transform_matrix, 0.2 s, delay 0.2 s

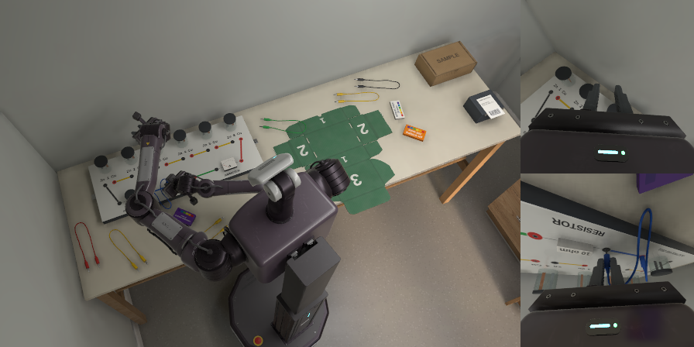R 582 157 928, 63 17 -76, -26 97 0, 11. L 773 152 1093, 73 24 -64, 31 -95 0, 27. Base. Camera -300 334 2612, 37 -27 -89, -60 -80 0
right matrix: -0.737 -0.256 0.625 0.582 -0.194 0.967 0.168 0.157 -0.647 0.003 -0.762 0.928; gripper: 0.011
left matrix: 0.609 0.312 0.729 0.773 0.202 -0.950 0.237 0.152 0.767 0.003 -0.642 1.093; gripper: 0.027
base: 0.000 0.000 0.000

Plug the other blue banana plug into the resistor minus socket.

right matrix: -0.740 -0.257 0.622 0.582 -0.196 0.966 0.166 0.157 -0.644 0.001 -0.765 0.910; gripper: 0.000
left matrix: 0.610 0.311 0.729 0.773 0.202 -0.950 0.237 0.151 0.767 0.003 -0.642 1.093
